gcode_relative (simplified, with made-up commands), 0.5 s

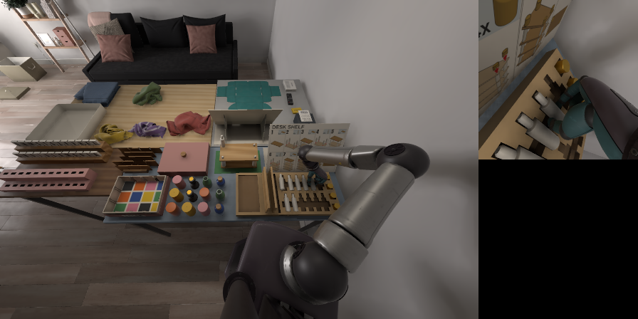R 501 -63 42, -39 -6 -92, 39 -91 -10, 10, tips 16 29 124, 15 63 126, 7 45 63, -10 43 56, -22 42 51. Camera 7 180 868, 49 20 -84, 38 -92 0

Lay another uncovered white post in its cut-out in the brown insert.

G91 G1 X0.1 Y0.1 Z-2.1 A-0.3 B0.7 C0.0 S0.0
